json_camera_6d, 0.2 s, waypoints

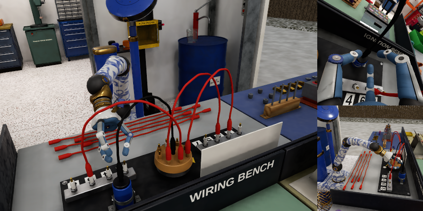R -126 136 670, 30 81 -50, -94 17 -30, 40, tips 0 -30 146, 24 14 146, -23 14 146. Base. Camera 592, -4 -89 -45
{"arm": {"position": [-0.126, 0.136, 0.670], "rotation": [0.159, -0.561, -0.813, -0.939, 0.168, -0.299], "gripper": 0.040, "thumb": [0.000, -0.030, 0.146], "index": [0.024, 0.014, 0.146], "middle": [-0.023, 0.014, 0.146]}, "base": [0.000, 0.000, 0.000]}

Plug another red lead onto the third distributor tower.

{"arm": {"position": [-0.141, 0.114, 0.703], "rotation": [0.159, -0.558, -0.815, -0.939, 0.169, -0.299], "gripper": 0.038, "thumb": [0.000, -0.028, 0.147], "index": [0.024, 0.013, 0.146], "middle": [-0.024, 0.013, 0.146]}, "base": [0.000, 0.000, 0.000]}
